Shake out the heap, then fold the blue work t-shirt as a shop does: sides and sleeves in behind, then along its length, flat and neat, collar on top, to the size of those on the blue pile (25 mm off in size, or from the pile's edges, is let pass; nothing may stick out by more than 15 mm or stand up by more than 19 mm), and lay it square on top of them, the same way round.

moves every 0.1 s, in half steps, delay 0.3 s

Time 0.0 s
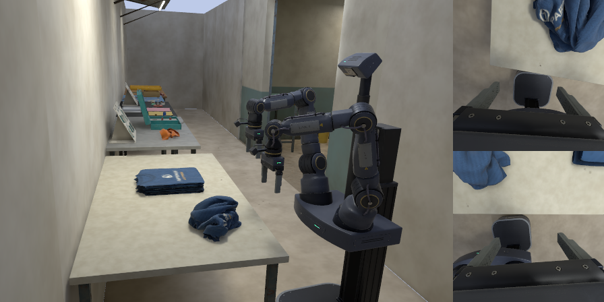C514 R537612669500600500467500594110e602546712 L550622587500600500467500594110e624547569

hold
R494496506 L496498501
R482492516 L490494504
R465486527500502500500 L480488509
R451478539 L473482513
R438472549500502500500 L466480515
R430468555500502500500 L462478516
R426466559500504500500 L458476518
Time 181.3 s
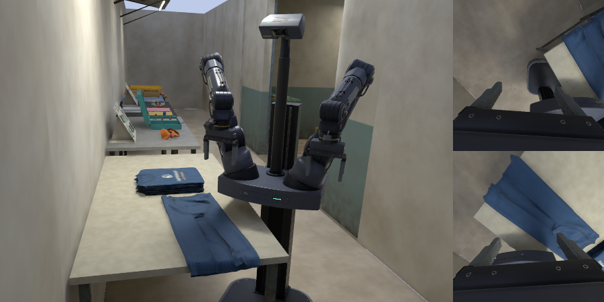C514 R499597581499600502412498547107e486508651 L589599549498600502409497542101e630510607

R487524482503534506500 L452538486504520507500
R487524482504534504496 L450540488507520507496
R488524480506534506500 L452540489507520507500
R487524482506534506496 L452540489506520506496
R488524483506534506500 L452538489504520507500
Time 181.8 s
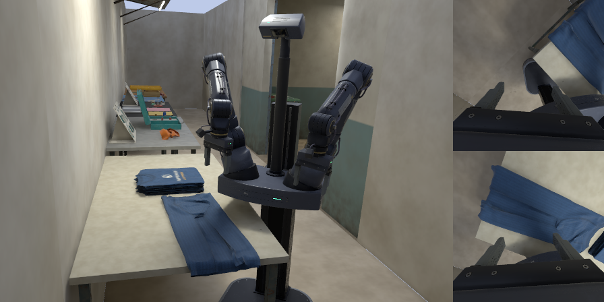C514 R495603576495600507430492571092e490508641 L577608545494599508419490557092e623511592

R488524480504534504496 L452538486504520507496
R488528475504532504500 L453538488506520506500
R488532466504528504496 L453538488506520506496
R488538452504518504500 L452538486506520506500
R485542438504506504497 L452540486504520507495
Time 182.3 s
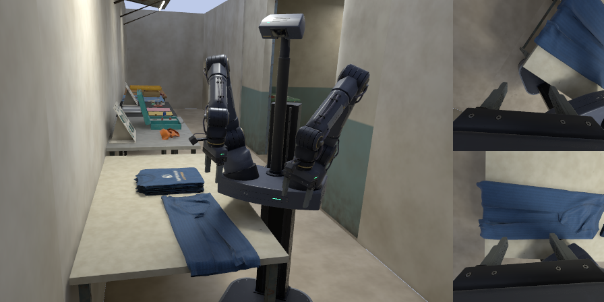C514 R492609571494599514455485588080e493510629 L564618542491598515431483570080e615515577

R484546428506500503500 L452538489504518507500
R483550422506500503496 L453538491507518507496
R483552420506500503500 L453538488507520507500
R483550420506500503497 L453538488506520506496
R485550421504500501500 L456538491504520507500
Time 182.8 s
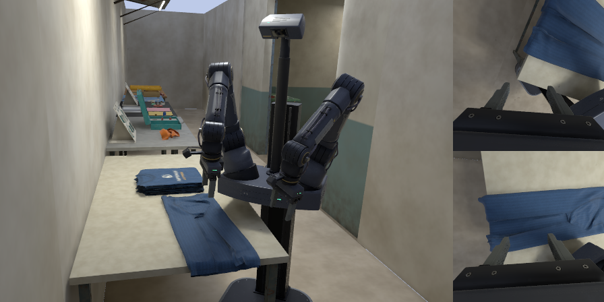C514 R489619557493598520468479592073e497517610 L552628538489597522446476580071e606523564

R483552420504500501496 L459542491504520507497
R485552421506498503500 L466544492506516506500
R485554424506498503500 L470548493504514504500
R486560437504500501500 L480552495
R489568451501500501500 L486554497
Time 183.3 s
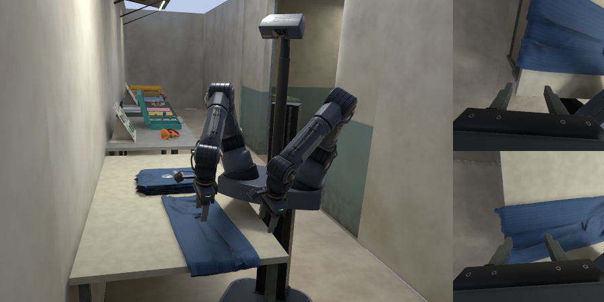C514 R484632536492596525469473591062e498536588 L540639535488595530463468587060e597535552

R494572472 L494552500
R497570486499500501497 L499550501
R499558496 L500540503
R500546500 L500528503
R501524501500500500497 L501514501
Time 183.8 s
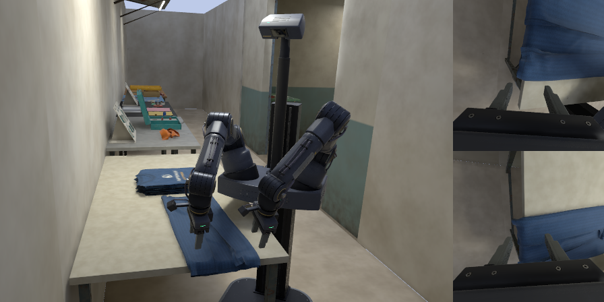C514 R481649521490595529468469590062e498561574 L535652533489594533469465588060e591545546

hold
hold
hold
hold
hold
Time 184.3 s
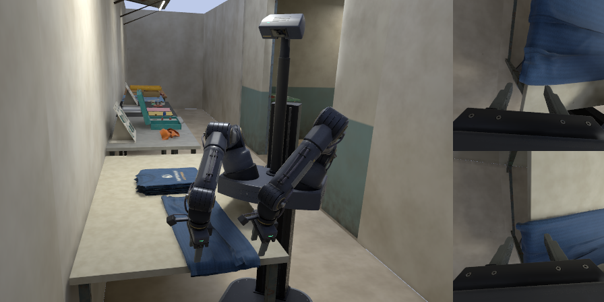C514 R481659520490595530469469590059e498568572 L535658533489594533469466588060e590549544

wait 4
B504502500
B514508500
L500502500 B525514500
B528516500
B520512500
hold
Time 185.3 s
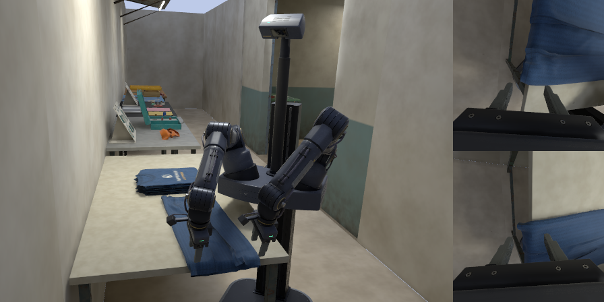C514 R481658518490595529469469590059e498568570 L535658531489594532469466589060e590549541

hold
hold
hold
hold
hold
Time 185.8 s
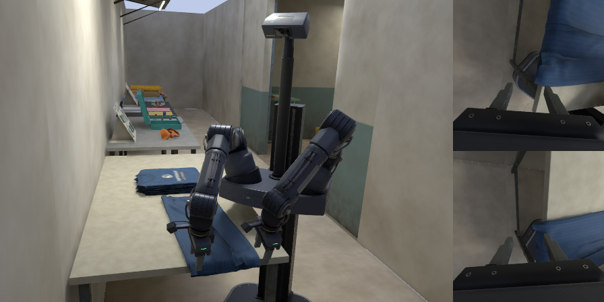C514 R483658508490595529469469590059e499567560 L537658522489594532469466589060e592549532

hold
R500504508503500500500 L500504508501500501500
R500510514506500503503 L500510517504500501500
R500516523510500504500 L500516525509500503500
R500520528514500505504 L499520533510500504500
R498524534517500505500 L499524538511500506500
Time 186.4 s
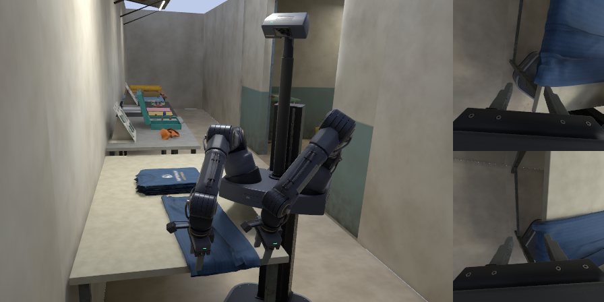C514 R483659509490595530469468590059e499568560 L537659522488594533469465588060e592549532

R499526538518500507504 L501526542513500504500
R499528538518500507500 L501530540513500504500
R499530535518500507500 L498532534510500504500
R498536525513500504500 L499534521506500503500
R499538513506500503500 L502534510
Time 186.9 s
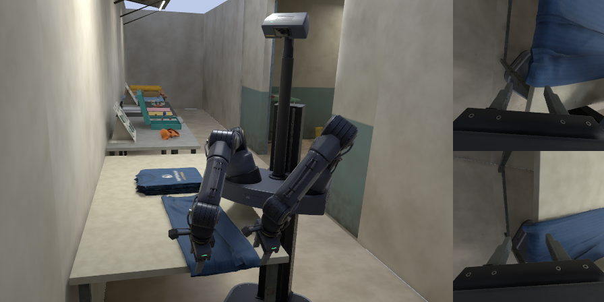C514 R483664516486590542471456585065e501573559 L536664530485590541470456585060e593554529

R500534506 L501530504
R501528501 L500524503
R501514501
hold
L500500500
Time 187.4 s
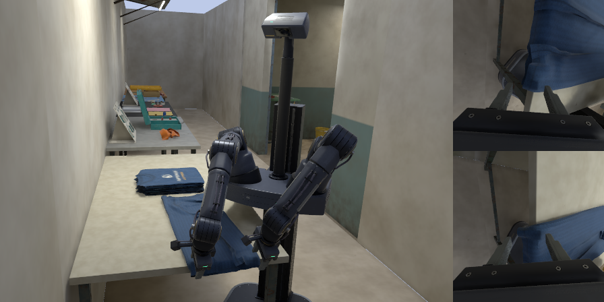C514 R482673521482585550472447580065e502582558 L536672535484588546471452583060e592561527

hold
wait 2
L500502503
L500504503
L501506501
L500506500
